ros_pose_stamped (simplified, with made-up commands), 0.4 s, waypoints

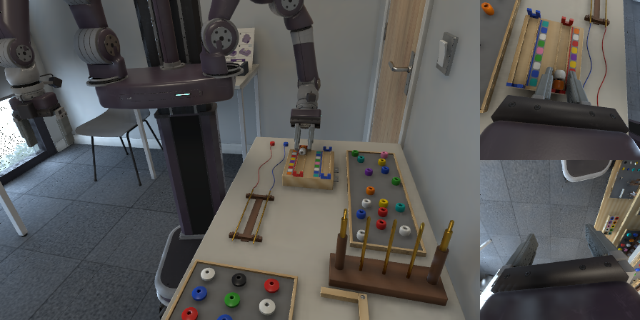R 316 -266 204, 0 0 -100, 0 100 0, 94. L 157 432 60, 69 -17 -70, -24 -97 1, 30. Base. Camera 1039 289 519, -87 -6 -49, -3 100 -8
right_pose: {position: {x: 0.3155, y: -0.2658, z: 0.2038}, orientation: {x: 0.000, y: -1.000, z: 0.000, w: 0.001}}
right_gripper: {position: 0.0940}
left_pose: {position: {x: 0.1570, y: 0.4319, z: 0.0597}, orientation: {x: 0.917, y: -0.110, z: 0.381, w: 0.049}}
left_gripper: {position: 0.0300}
base: {forward: 0.0000, left: 0.0000, turn_left: 0.000}

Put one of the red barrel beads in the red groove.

right_pose: {position: {x: 0.3155, y: -0.2657, z: 0.2038}, orientation: {x: 0.000, y: -1.000, z: 0.000, w: 0.001}}
left_pose: {position: {x: 0.1766, y: 0.4414, z: 0.0903}, orientation: {x: 0.938, y: -0.168, z: 0.298, w: 0.056}}
base: {forward: 0.0000, left: -0.0001, turn_left: 0.000}
